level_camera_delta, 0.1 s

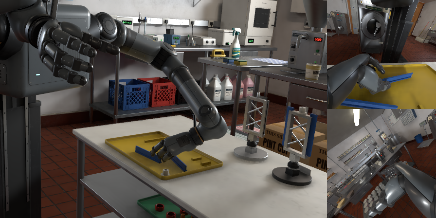R -99 81 661, 94 27 -20, -22 4 -97, 96, tips 17 -13 122, 29 106 123, 6 107 125, -18 107 121. L 21 493 1302, -47 72 51, 74 0 68, 7, tips 24 -26 124, 25 -68 125, 6 -30 92, -12 -33 68. Base. Camera 528, 2 25 97, 100 -7 0

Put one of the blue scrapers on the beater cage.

R500500500 L500510501500500500499t500500500i500500500m500501498r500500500 B500500500
